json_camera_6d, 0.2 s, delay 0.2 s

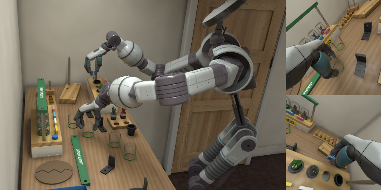R -320 -147 1992, -11 91 39, -98 -2 -22, 4, tips 21 45 153, 34 69 155, 9 71 155. L -286 163 1626, -10 91 40, 97 18 -18, 50, tips 21 -23 153, 34 -94 154, 9 -94 154. Base. Camera 1732, 9 -91 -39
{"right": {"position": [-0.320, -0.147, 1.992], "rotation": [0.187, 0.403, -0.896, -0.976, -0.024, -0.215], "gripper": 0.004, "thumb": [0.021, 0.045, 0.153], "index": [0.034, 0.069, 0.155], "middle": [0.009, 0.071, 0.155]}, "left": {"position": [-0.286, 0.163, 1.626], "rotation": [0.233, -0.366, 0.901, 0.968, 0.181, -0.176], "gripper": 0.050, "thumb": [0.021, -0.023, 0.153], "index": [0.034, -0.094, 0.154], "middle": [0.009, -0.094, 0.154]}, "base": [0.000, 0.000, 0.000]}

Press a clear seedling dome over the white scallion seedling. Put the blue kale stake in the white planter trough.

{"right": {"position": [-0.246, -0.130, 2.052], "rotation": [0.280, 0.398, -0.874, -0.956, 0.029, -0.293], "gripper": 0.000, "thumb": [0.022, 0.056, 0.150], "index": [0.033, 0.063, 0.153], "middle": [0.009, 0.066, 0.152]}, "left": {"position": [-0.286, 0.163, 1.626], "rotation": [0.232, -0.365, 0.902, 0.968, 0.181, -0.176], "gripper": 0.036, "thumb": [0.022, -0.032, 0.152], "index": [0.033, -0.089, 0.154], "middle": [0.009, -0.089, 0.154]}, "base": [0.000, 0.000, 0.000]}
